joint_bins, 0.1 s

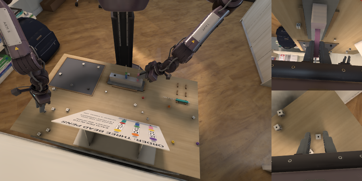R joints 78 64 -117 84 -42 -30 -20, 509 -491 114, 31 -39 -87, -78 -62 0, 28. L joints 74 48 -109 99 -39 24 31, 383 62 165, -24 -67 -71, 94 -34 0, 11. Torso joints 736. Base. Camera 835 -51 786, -49 11 -86, 12 99 5

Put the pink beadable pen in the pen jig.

124 125 127 124 132 129 127 64 126 127 128 126 129 128 127 0 128 128 128 128
